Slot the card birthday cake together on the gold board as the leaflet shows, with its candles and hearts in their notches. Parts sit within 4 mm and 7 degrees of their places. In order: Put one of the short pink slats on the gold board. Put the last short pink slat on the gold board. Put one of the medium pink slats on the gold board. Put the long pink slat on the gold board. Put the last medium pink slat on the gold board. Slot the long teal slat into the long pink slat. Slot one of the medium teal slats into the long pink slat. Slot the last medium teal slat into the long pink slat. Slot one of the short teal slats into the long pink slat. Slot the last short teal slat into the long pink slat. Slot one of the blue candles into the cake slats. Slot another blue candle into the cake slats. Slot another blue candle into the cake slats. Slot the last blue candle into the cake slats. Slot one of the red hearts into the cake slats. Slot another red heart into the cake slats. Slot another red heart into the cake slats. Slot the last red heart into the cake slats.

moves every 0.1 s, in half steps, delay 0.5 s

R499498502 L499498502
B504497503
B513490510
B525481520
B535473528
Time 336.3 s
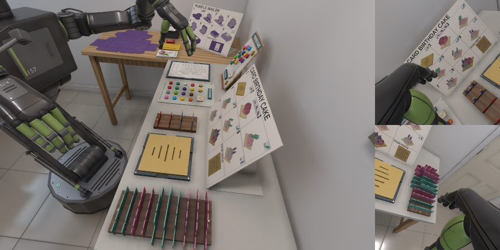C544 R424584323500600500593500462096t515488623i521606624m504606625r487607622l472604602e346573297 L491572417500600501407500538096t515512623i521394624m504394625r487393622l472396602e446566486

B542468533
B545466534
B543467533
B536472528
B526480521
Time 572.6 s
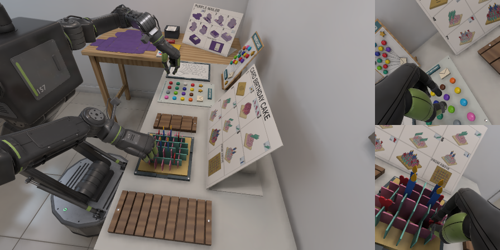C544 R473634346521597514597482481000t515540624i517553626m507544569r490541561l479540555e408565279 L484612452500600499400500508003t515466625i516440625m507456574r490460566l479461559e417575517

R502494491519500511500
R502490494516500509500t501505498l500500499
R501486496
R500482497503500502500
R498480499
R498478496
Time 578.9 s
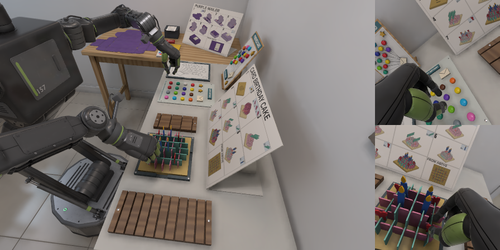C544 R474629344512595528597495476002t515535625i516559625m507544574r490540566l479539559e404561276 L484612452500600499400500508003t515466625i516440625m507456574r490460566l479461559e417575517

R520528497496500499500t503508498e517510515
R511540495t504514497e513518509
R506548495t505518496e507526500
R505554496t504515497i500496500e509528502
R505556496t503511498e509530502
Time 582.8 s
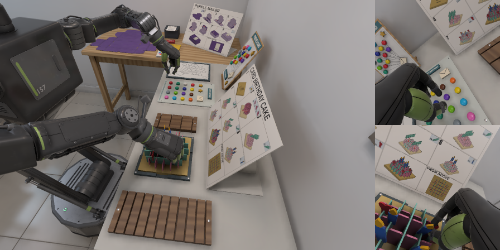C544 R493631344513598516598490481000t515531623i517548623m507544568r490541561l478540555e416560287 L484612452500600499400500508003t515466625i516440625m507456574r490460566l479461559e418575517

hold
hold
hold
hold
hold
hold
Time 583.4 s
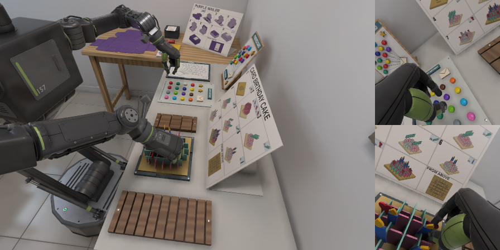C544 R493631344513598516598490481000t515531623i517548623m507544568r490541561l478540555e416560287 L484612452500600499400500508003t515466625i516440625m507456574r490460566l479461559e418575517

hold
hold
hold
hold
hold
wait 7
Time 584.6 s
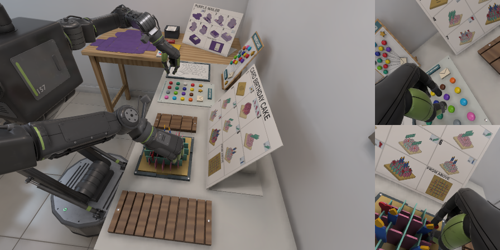C544 R493631344513598516598490481000t515531623i517548623m507544568r490541561l478540555e416560287 L484612452500600499400500508003t515466625i516440625m507456574r490460566l479461559e418575517

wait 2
R493518492505500504500
R493518490512500504500
R492516487516502505500
R492514487516502505500
R493510492510500503500
R494502495506500502500
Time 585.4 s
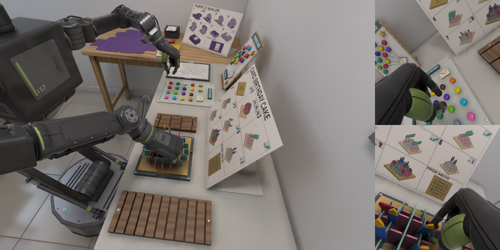C544 R493631344513598516598490481000t515531623i517548623m507544568r490541561l478540555e416560287 L484612452500600499400500508003t515466625i516440625m507456574r490460566l479461559e418575517

R494496498
R494488498
R494484495t500501500i500500501
R495482494i500499500
R496488495t500502500
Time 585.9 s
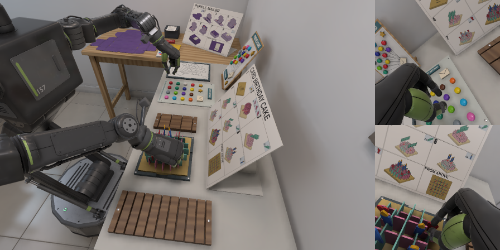C544 R493631343512595528598494480000t515531623i517549623m507544568r490541561l478540555e413562283 L484612451500600499400500508003t515466625i516440625m507456574r490460566l479461559e418575517

R498494496t500503501i500499501m499500506r500499505l500499504
Ri500500501
Rt500503501
Rt500504500
Rt500505500
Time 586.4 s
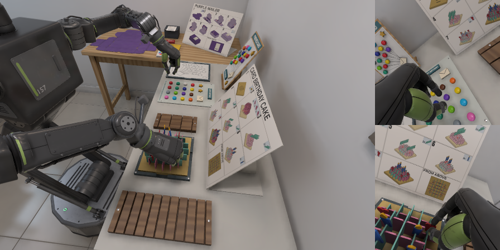C544 R492628342511595529598495479000t515532623i517551624m507544568r490541561l478540555e411561282 L484612452500600499400500508003t515466625i516440625m507456574r490460566l479461559e417575517

Rt500505500
Rt500505500
Rt500503500
Rt501505498i501495498m500500498r500500499l501500499
Rt500505498i501494498m501500497r500500497l501500498
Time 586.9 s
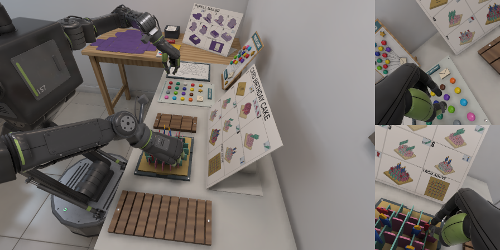C544 R493628342511595529598495479000t515536624i517551625m506544574r490540566l478539559e411560282 L484612452500600499400500508003t515466625i516440625m507456574r490460566l479461559e417575517

Rl501500497
Rm500500497r500500497
Rm500500497l500501498
Rr499501498
hold
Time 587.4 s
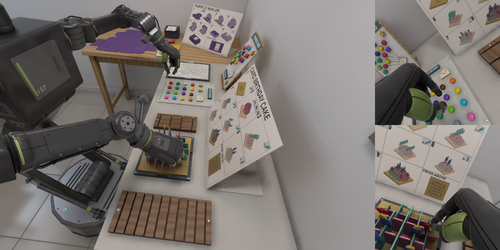C544 R492628342511595529598495479000t515540625i517551625m506544573r490541565l479539559e411560282 L484612452500600499400500508003t515466625i516440625m507456574r490460566l479461559e417575517

R497486500t500504499i500497499
R497466500498500499500t500500499i500501500m500500503r500500502l500500502
R494446505493498500500t500498500i499505500m500500505r500499504l500499504
R488432513486498502500t500497500i499505500m500500505r500499505
R482442524480498503500t500498500r500500502e509446529
R478464531473496503500i500502500r500500501e518450540
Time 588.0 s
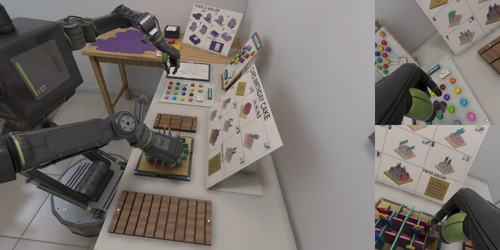C544 R492628342511595529598495479000t515540624i517551625m506544569r490541561l479540555e411560282 L484612452500600499400500508003t515466625i516440625m507456574r490460566l479461559e417575517

R476480532473496503500
R480488527476498502500
R484496518480498503500
R489502512486498502500
R494502505
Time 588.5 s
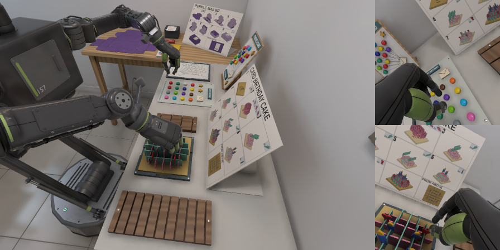C544 R490615344510598520598494481000t515537624i516556625m506544574r490540566l478539559e411551285 L484612452500600500400500508003t515466625i516440625m507456574r490460566l479461559e417575517

hold
hold
R497506498
R495514496
R495516496498500499500
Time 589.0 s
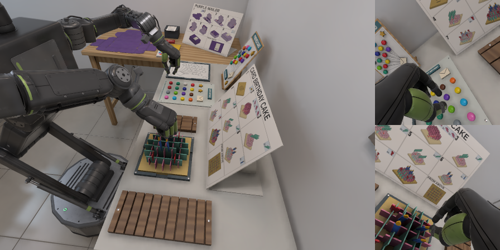C544 R486613350507600499599493485000t515537624i516556625m506544574r490540566l478539559e416543295 L484612452500600499400500508003t515466625i516440625m507456574r490460566l479461559e417575517

R498512499
R498506499
R500504497
R501502498
R501500498
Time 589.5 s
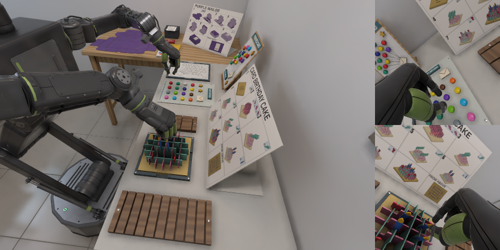C544 R485615350507600498599493485000t515537624i516556625m506544574r490540566l478539559e416544295 L484612452500600499400500508003t515466625i516440625m507456574r490460566l479461559e417575517

R501498498
R504498498
hold
R501498498
hold
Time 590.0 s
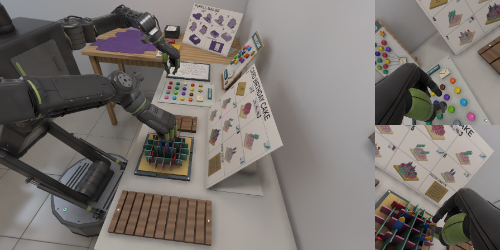C544 R486617350507600498599492485000t515537624i516556625m506544574r490540566l478539559e417545295 L484612452500600499400500508003t515466625i516440625m507456574r490460566l479461559e417575517

hold
hold
hold
hold
R498496499
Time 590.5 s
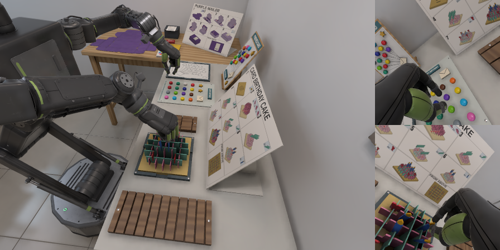C544 R487617350507600498599492485000t515537624i516556625m506544574r490540566l478539559e418546295 L484612452500600499400500508003t515466625i516440625m507456574r490460566l479461559e417575517

R498494499
R498490499
R498486499
R497484498
R497482498
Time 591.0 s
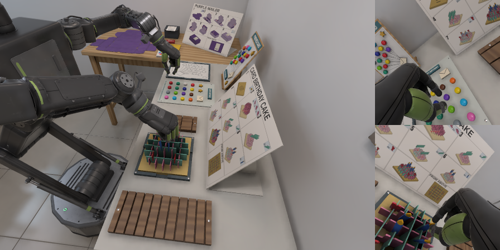C544 R487617350507600498599492485000t515537624i516556625m506544574r490540566l478539559e418546295 L484612452500600499400500508003t515466625i516440625m507456574r490460566l479461559e417575517

R498482499
R498488499
hold
hold
hold
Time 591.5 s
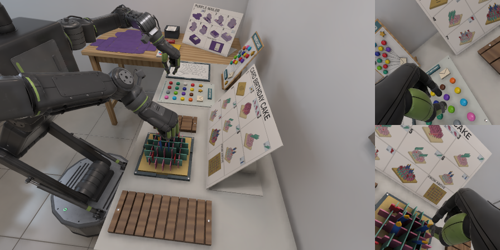C544 R487615350507600498599492485000t515537624i516556625m506544574r490540566l478539559e417545295 L484612452500600499400500508003t515466625i516440625m507456574r490460566l479461559e417575517

hold
hold
R478494499
R463490500
R460496500503500500500
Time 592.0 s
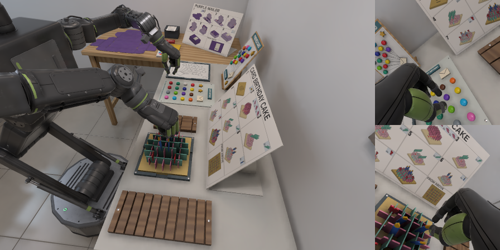C544 R487613350507600498599492485000t515537624i516556625m506544574r490540566l478539559e416544295 L484612452500600499400500508003t515466625i516440625m507456574r490460566l479461559e417575517

R467504501
R480504500
hold
hold
hold
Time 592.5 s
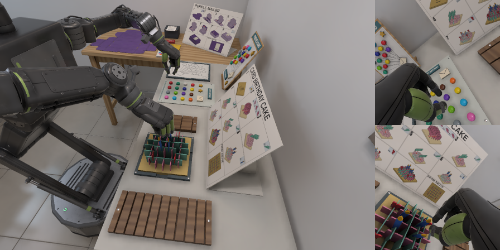C544 R484612350507600498599492485000t515537624i516556625m506544574r490540566l478539559e415543294 L484612452500600499400500508003t515466625i516440625m507456574r490460566l479461559e417575517

R497506500498500499500
R497514500e508500509
R497518500
R498512499
R497508498499500502500
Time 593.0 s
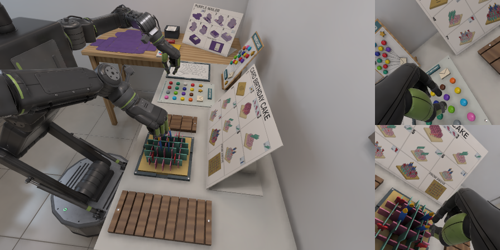C544 R479613351507600499599493485000t515537624i516556625m506544574r490540566l478539559e414543292 L484612452500600499400500508003t515466625i516440625m507456574r490460566l479461559e417575517

R500504497
R501502498
R501500498
R501498498
R502498497
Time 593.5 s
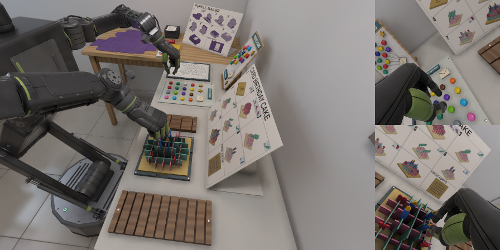C544 R479617351508600498599492485000t515537624i516556625m506544574r490540566l478539559e415543293 L484612452500600499400500508003t515466625i516440625m507456574r490460566l479461559e417575517

R504498498
hold
hold
hold
hold
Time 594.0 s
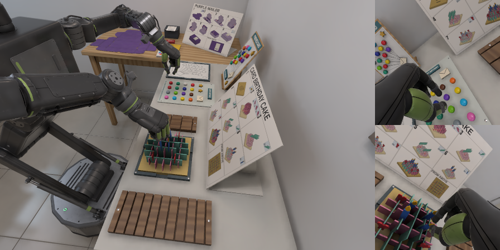C544 R480617351507600497599493485000t515537624i516556625m506544574r490540566l478539559e416544294 L484612452500600499400500508003t515466625i516440625m507456574r490460566l479461559e417575517

hold
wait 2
R498494499
R498490499
R498486499
R498484499
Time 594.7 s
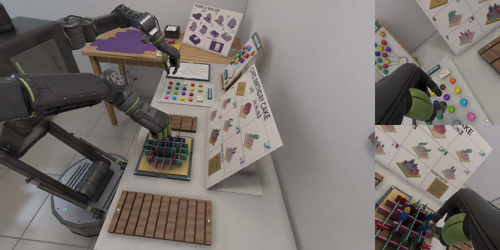C544 R481617350507600497599493485000t515537624i516556625m506544574r490540566l478539559e416544294 L484612452500600499400500508003t515466625i516440625m507456574r490460566l479461559e417575517

R498482499
R497482498
R497488498
hold
R498498499
hold
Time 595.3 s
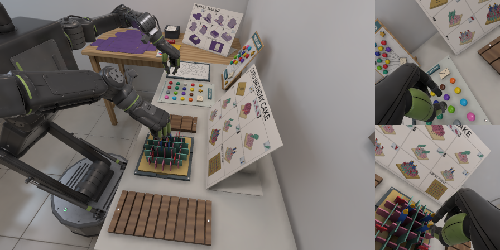C544 R481615351507600497599493485000t515537624i516556625m506544574r490540566l478539559e415543294 L484612452500600499400500508003t515466625i516440625m507456574r490460566l479461559e417575517

R499496502
R503494512
R511492525501500498500
R519496541
R524500552
R518504543
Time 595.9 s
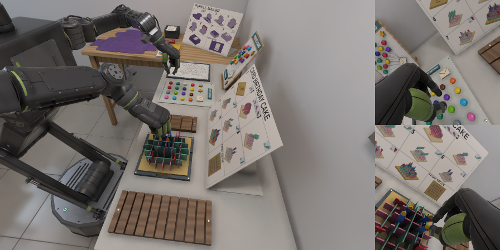C544 R481613351507600497599493485000t515537624i516556625m506544574r490540566l478539559e415542294 L484612452500600499400500508003t515466625i516440625m507456574r490460566l479461559e417575517

R509506524
R503502510
hold
hold
hold
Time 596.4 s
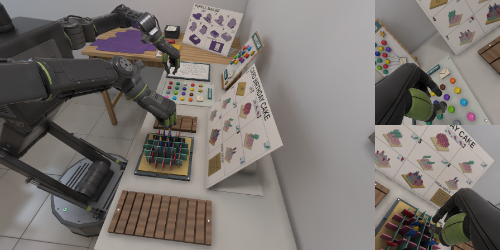C544 R486612361507600498599492485000t515537624i516556625m506544574r490540566l478539559e420542301 L484612452500600499400500508003t515466625i516440625m507456574r490460566l479461559e417575517

R498508499503502500500
R497518498
R497518498
R497512498
R498504499
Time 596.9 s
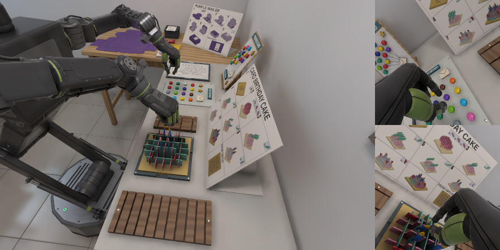C544 R487613363508600498598492485000t515537624i516556625m506544574r490540566l478539559e422543305 L484612451500600499400500508003t515466625i516440625m507456574r490460566l479461559e417575517

R501500498
R504500498
R504500498
R502498497
R501496498
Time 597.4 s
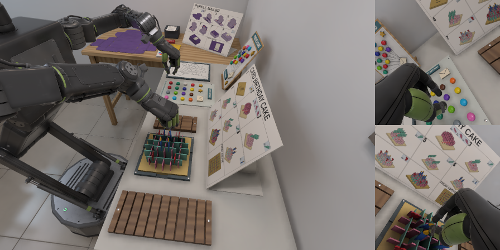C544 R487617363508600499598492484000t515537624i516556625m506544574r490540566l478539559e423545304 L484612452500600499400500508003t515466625i516440625m507456574r490460566l479461559e417575517

hold
R498498499
hold
hold
hold
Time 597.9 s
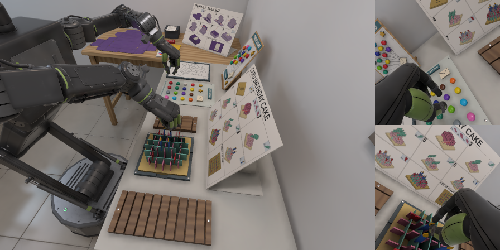C544 R489617363508600499598492484000t515537624i516556625m506544574r490540566l478539559e424546305 L484612452500600499400500508003t515466625i516440625m507456574r490460566l479461559e417575517

hold
R498494499
R498490499
R498486499
R497484498
R497482498
R497482498
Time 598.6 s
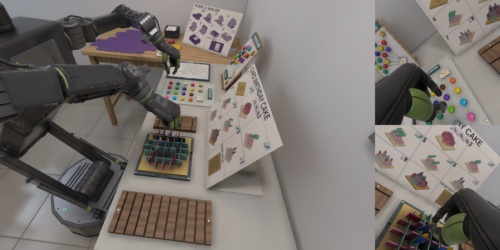C544 R489617363508600499598492484000t515537624i516556625m506544574r490540566l478539559e424546305 L484612452500600499400500508003t515466625i516440625m507456574r490460566l479461559e417575517

R498486499
hold
hold
hold
R496496499500508500500t500497500i499503500e501490513
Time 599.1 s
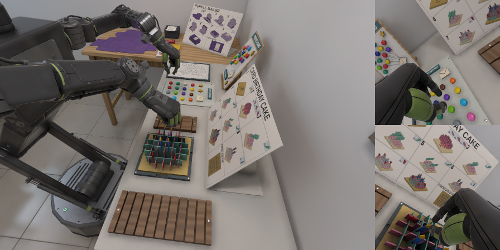C544 R489614363508600499598492484000t515537624i516556625m506544574r490540566l478539559e423544304 L484612452500600499400500508003t515466625i516440625m507456574r490460566l479461559e417575517

R494492501500518500500
R494492501500526500500
R494496501500532500500
R492500501500536500500
R492500501500538500500
R492500501500538500500
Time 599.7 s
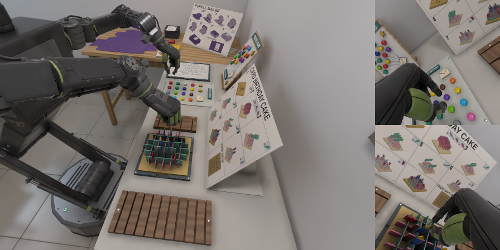C544 R489613363508600499598492481000t515536624i516557625m506544574r490540566l478539559e423543305 L484612452500600499400500508003t515466625i516440625m507456574r490460566l479461559e417575517

R492500501500538500500
R494500501500538500500
R494500501500538500500
R492502501499538502500
R492502501499538502500
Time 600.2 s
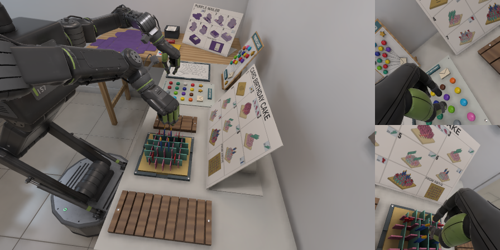C544 R487612363507600496588492452002t515534624i516559625m506544574r490540566l478539559e425541314 L484612452500600499400500508003t515466625i516440625m507456574r490460566l479461559e417575517

R492502501500538500500
R493500500500538500500e513520529
R493500500500538500500e518536523
R493500500500538500500e520550517
R494500498500538500500e518552516
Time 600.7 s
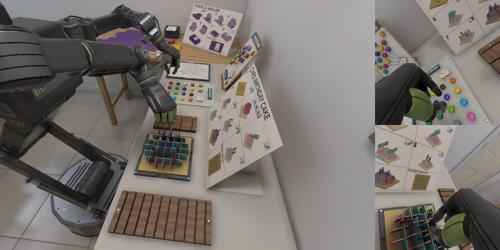C544 R486612364506600494568491427002t515534624i516559625m506544574r490540566l478539559e429542324 L484612452500600499400500508003t515466625i516440625m507456574r490460566l479461559e417575517

R494502498500538500500e517554517
R493502500500538500500
R493502500499538502500
R492500501498536499500e501500536
R492502501498532499500e498490536
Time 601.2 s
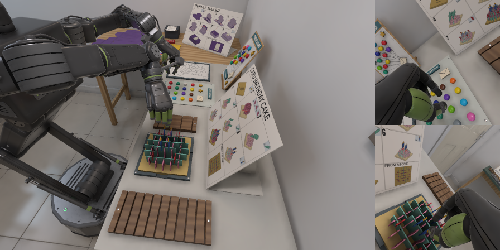C544 R485613364504600492537491408002t515534624i516559625m506544574r490540566l478539559e433550331 L484612452500600499400500508003t515466625i516440625m507456574r490460566l479461559e418575517

R496502499500524500500
R496502499500516500500e500500520
R496502499500508500500
hold
hold
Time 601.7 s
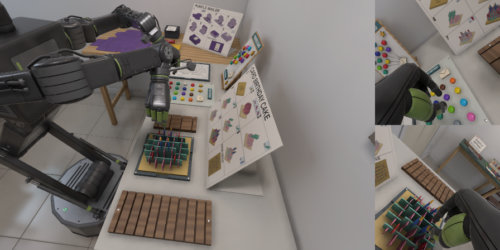C544 R484613365500600491502491400002t515534624i516559625m506544574r490540566l478539559e436558337 L484612452500600499400500508003t515466625i516440625m507456574r490460566l479461559e417575517

R497498498
R497500498
R500506497
R501514498
R501514498
